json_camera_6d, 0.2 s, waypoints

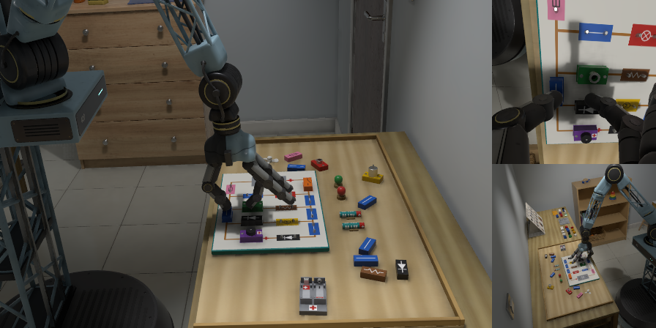R -18 84 1308, 12 89 43, 99 -10 -8, 32, tips 0 -29 176, 30 116 164, 0 26 178, -30 120 162. Base. Camera 708, -6 -90 -43
{"arm": {"position": [-0.018, 0.084, 1.308], "rotation": [0.032, -0.438, 0.898, 0.992, -0.097, -0.082], "gripper": 0.032, "thumb": [0.000, -0.029, 0.176], "index": [0.030, 0.116, 0.164], "middle": [0.000, 0.026, 0.178], "ring": [-0.030, 0.120, 0.162]}, "base": [0.000, 0.000, 0.000]}

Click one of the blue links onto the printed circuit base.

{"arm": {"position": [-0.017, 0.096, 1.314], "rotation": [0.030, -0.436, 0.899, 0.991, -0.101, -0.082], "gripper": 0.033, "thumb": [0.000, -0.029, 0.176], "index": [0.030, 0.120, 0.161], "middle": [0.000, 0.027, 0.178], "ring": [-0.030, 0.124, 0.157]}, "base": [0.000, 0.000, 0.000]}
